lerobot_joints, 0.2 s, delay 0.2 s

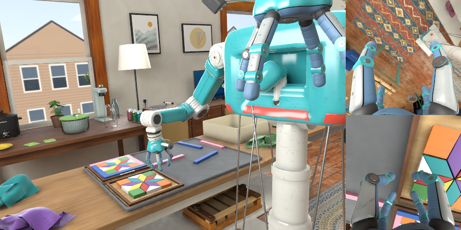R joints -11 42 -3 109 42 -102 48, 215 -454 62, -14 -1 -99, 80 -59 -10, 48, tips 0 -31 123, 31 0 123, 0 31 123, -31 0 123. L joints 86 55 -62 75 -85 105 -52, 497 292 448, 0 1 -100, -1 -100 -1, 126, tips 0 73 123, 73 0 123, 0 -73 123, -73 0 123. Torso joints 589. Base. Camera 804 466 479, -58 -79 -18, -80 60 -7
{"right_j1.pos": -11.2, "right_j2.pos": 42.0, "right_j3.pos": -2.7, "right_j4.pos": 109.4, "right_j5.pos": 41.9, "right_j6.pos": -101.7, "right_j7.pos": 47.8, "right_grip.pos": 38, "right_thumb_x.pos": 0.0, "right_thumb_y.pos": -30.9, "right_thumb_z.pos": 122.8, "right_index_x.pos": 31.0, "right_index_y.pos": 0.0, "right_index_z.pos": 123.5, "right_middle_x.pos": 0.0, "right_middle_y.pos": 30.7, "right_middle_z.pos": 123.2, "right_ring_x.pos": -30.7, "right_ring_y.pos": 0.0, "right_ring_z.pos": 123.2, "left_j1.pos": 86.4, "left_j2.pos": 55.1, "left_j3.pos": -61.9, "left_j4.pos": 74.6, "left_j5.pos": -85.2, "left_j6.pos": 105.2, "left_j7.pos": -51.9, "left_grip.pos": 100, "left_thumb_x.pos": 0.0, "left_thumb_y.pos": 72.7, "left_thumb_z.pos": 123.1, "left_index_x.pos": 72.8, "left_index_y.pos": 0.0, "left_index_z.pos": 123.1, "left_middle_x.pos": 0.0, "left_middle_y.pos": -72.8, "left_middle_z.pos": 123.1, "left_ring_x.pos": -72.8, "left_ring_y.pos": 0.0, "left_ring_z.pos": 123.1, "t1.pos": 589.1, "forward.pos": 0.0, "left.pos": 0.0, "turn_left.pos": 0.0}

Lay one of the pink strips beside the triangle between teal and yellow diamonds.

{"right_j1.pos": -21.3, "right_j2.pos": 37.1, "right_j3.pos": 11.9, "right_j4.pos": 110.6, "right_j5.pos": 42.0, "right_j6.pos": -99.5, "right_j7.pos": 64.9, "right_grip.pos": 38, "right_thumb_x.pos": 0.0, "right_thumb_y.pos": -31.0, "right_thumb_z.pos": 122.8, "right_index_x.pos": 30.9, "right_index_y.pos": 0.0, "right_index_z.pos": 123.5, "right_middle_x.pos": 0.0, "right_middle_y.pos": 30.3, "right_middle_z.pos": 123.4, "right_ring_x.pos": -31.2, "right_ring_y.pos": 0.0, "right_ring_z.pos": 123.1, "left_j1.pos": 86.5, "left_j2.pos": 55.0, "left_j3.pos": -61.9, "left_j4.pos": 74.6, "left_j5.pos": -85.2, "left_j6.pos": 105.2, "left_j7.pos": -51.9, "left_grip.pos": 100, "left_thumb_x.pos": 0.0, "left_thumb_y.pos": 72.7, "left_thumb_z.pos": 123.1, "left_index_x.pos": 72.8, "left_index_y.pos": 0.0, "left_index_z.pos": 123.1, "left_middle_x.pos": 0.0, "left_middle_y.pos": -72.8, "left_middle_z.pos": 123.1, "left_ring_x.pos": -72.8, "left_ring_y.pos": 0.0, "left_ring_z.pos": 123.1, "t1.pos": 589.1, "forward.pos": 0.0, "left.pos": 0.0, "turn_left.pos": 0.0}
